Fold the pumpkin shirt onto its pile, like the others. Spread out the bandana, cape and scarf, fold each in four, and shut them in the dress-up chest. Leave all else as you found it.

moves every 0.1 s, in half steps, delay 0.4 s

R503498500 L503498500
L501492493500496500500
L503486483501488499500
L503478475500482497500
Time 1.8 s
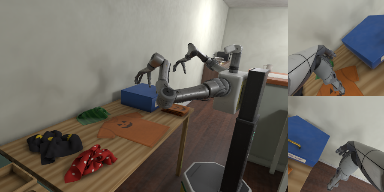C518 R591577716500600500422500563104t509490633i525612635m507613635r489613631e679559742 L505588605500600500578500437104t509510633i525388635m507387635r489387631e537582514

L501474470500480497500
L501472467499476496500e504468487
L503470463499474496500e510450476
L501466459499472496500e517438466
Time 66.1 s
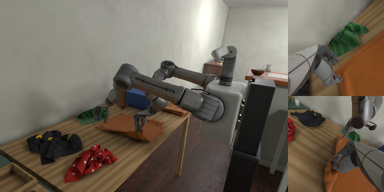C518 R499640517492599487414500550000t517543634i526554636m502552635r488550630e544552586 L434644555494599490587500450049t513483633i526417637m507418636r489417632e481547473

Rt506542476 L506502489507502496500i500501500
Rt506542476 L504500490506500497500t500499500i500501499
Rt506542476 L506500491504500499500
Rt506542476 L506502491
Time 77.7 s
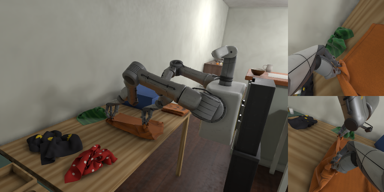C518 R509639541484595472413500550000t517543634i526554636m502552635r488550630e565553615 L447644569484595472587500450000t517461634i526447635m502448634r489451631e490546494

R510524510494500506500t506542476 L506514506493500504500t506457477
R506518506496500504500t506542476 L504512501t506457477
Rt506542476 L503506500499500501500t506457477
R501502499t506542476 Lt506457477
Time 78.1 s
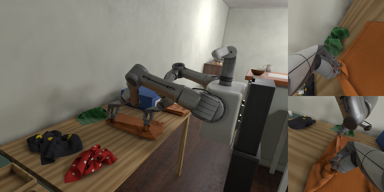C518 R512644546481592466414500551000t517543634i526554636m502552635r488550630e571559621 L449648571480592466587500450000t517461634i526447635m502448634r489451631e493550500

Rt506542476 Lt506457477
Rt506542476 Lt506457477
Rt506542476 Lt506457477
Rt506542476 Lt506457477
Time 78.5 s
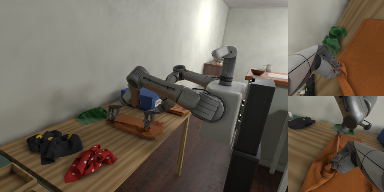C518 R512647547478591463414500550000t517543634i526554636m502552635r488550630e574564624 L449650572479591463586500450000t517461634i526447635m502448634r489451631e495553503

R500498497t506542476 L499498496t506457477
R499498496t506542476 Lt506457477
Rt506542476 Lt506457477
Rt506542476 Lt506457477
Rt506542476 Lt506457477
Rt506542476 Lt506457477
R503498497t506542476 Lt506457477
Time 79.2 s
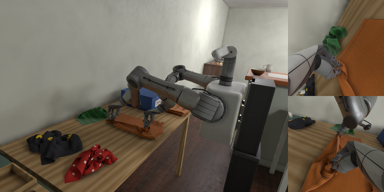C518 R512647547478591464414500551000t517543634i526554636m502552635r488550630e574564624 L449650572479591463586500450000t517461634i526447635m502448634r489451631e495553503

R504500493t506542476 L499498496t506457477
R506500489t506542476 L496498496t506457477
R506500489t506542476 L493498496t506457477
R506500489t506542476 L493496496t506457477
R506500489t506542476 L493496496t506457477
R507500487t506542476 L493496496t506457477
R507500487t506542476 L494496497t506457477
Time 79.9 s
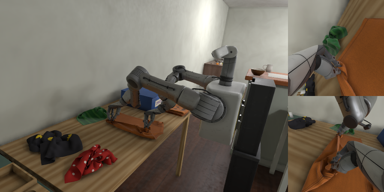C518 R513647546478591464414500551000t517543634i526554636m502552635r488550630e574564623 L449650572479591463586500450000t517461634i526447635m502448634r489451631e495553503

R506500489t506542476m503489494 L494496497t506457477
Rt506542476 Lt506457477
Rt506542476 Lt506457477
Rt506542476m501488493 Lt506457477
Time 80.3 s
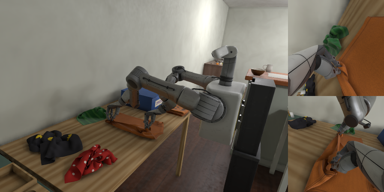C518 R514648544478591464414500550000t517543634i526554636m502552635r488550630e572565623 L447650571479591463586500450000t517461634i526447635m503448634r489451631e494554502

Rt506542476 Lt506457477
Rt506542476i491474486 Lt506457477i492524487
Rt503529485i495485492m502496496r500508502 Lt503469485i495514493m503504497r500491502
Rt499500497i499508500m503515500r499524503 Lt499496497i500490501m503486502r500479502
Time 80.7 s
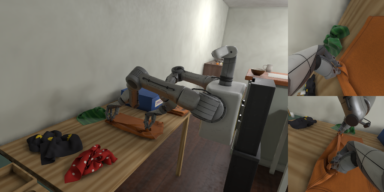C518 R514648543478591464414500551000t517543634i526554636m505553635r488551631e572566622 L446650571479591463586500450000t517461634i526447635m503448634r489451631e494554502

Rt496475500i498528500m502529501r500530501 Lt496520500i501469502m502470503r499468501
Rt495468501i495531500m501524500 Lt496527501i498468500m502471501r500473499
Ri497524499m500519500r501509498 Lt496527500i498477498m501481499r500485499
Rt498490500i498509499r500507499 Lt498511499i498491498m501492498r500493499
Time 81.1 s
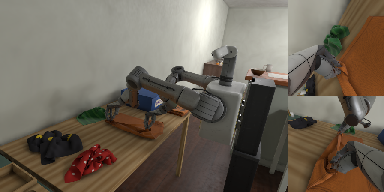C518 R514648543478591464414500551000t518545634i529555636m505556635r488556632e572566622 L446650571479591463586500450000t517460634i527447635m504446634r489446632e494554502

Ri500501500m500504500r500505499 Lt500502500i499498500
Lm500499500
hold
Lt500499500
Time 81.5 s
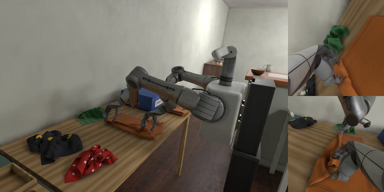C518 R514648543478591464414500551054t513515634i525586635m507584635r489582632e572566622 L446650571479591463586500450054t513485634i525414635m506416635r488416632e494554502

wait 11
R503484500 L504486501
R504468504 L506470506e507488507
R507452507 L507454510e510478507
R509444511 L509446508501502499500e508470503
